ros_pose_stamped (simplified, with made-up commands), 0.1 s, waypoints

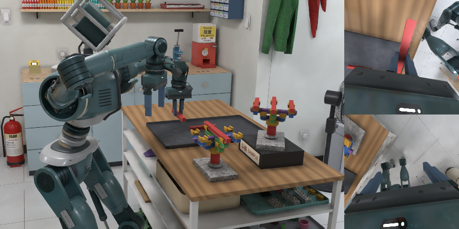R 378 -175 1143, 0 0 -100, 0 -100 0, 110. L 305 306 981, 0 0 -100, -80 -60 0, 17. Base. Camera 885 -1493 1551, -31 91 -29, 95 33 2
right_pose: {position: {x: 0.3779, y: -0.1748, z: 1.1428}, orientation: {x: 1.000, y: 0.000, z: 0.000, w: 0.000}}
right_gripper: {position: 0.1100}
left_pose: {position: {x: 0.3047, y: 0.3063, z: 0.9812}, orientation: {x: -0.896, y: 0.445, z: 0.000, w: 0.001}}
left_gripper: {position: 0.0173}
base: {forward: 0.0000, left: 0.0000, turn_left: 0.000}

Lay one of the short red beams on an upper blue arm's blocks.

right_pose: {position: {x: 0.3781, y: -0.1752, z: 1.1433}, orientation: {x: 1.000, y: 0.000, z: 0.000, w: 0.000}}
left_pose: {position: {x: 0.3338, y: 0.2671, z: 0.9986}, orientation: {x: -0.895, y: 0.447, z: 0.002, w: -0.001}}
left_gripper: {position: 0.0144}
base: {forward: 0.0003, left: 0.0000, turn_left: 0.000}
